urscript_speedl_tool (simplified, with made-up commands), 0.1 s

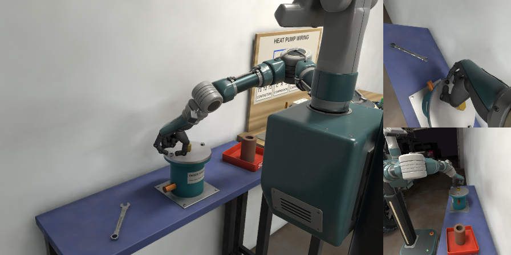R -50 477 934, 2 100 0, -97 2 24, 10, tips 18 29 106, 18 65 108, 6 44 67, -10 41 59, -22 40 53. Camera 1407, 1 38 93, 100 -2 0

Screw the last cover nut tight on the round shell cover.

speedl(in_tool([0.002, 0.007, 0.001, -0.03, -0.03, -1.32]), a=5)
rq_move(226)
set_thumb([0.000, 0.000, 0.000])
set_index([0.000, 0.000, 0.000])
set_middle([0.000, -0.003, 0.029])
set_ring([0.000, 0.000, 0.000])
set_little([0.000, 0.000, 0.000])
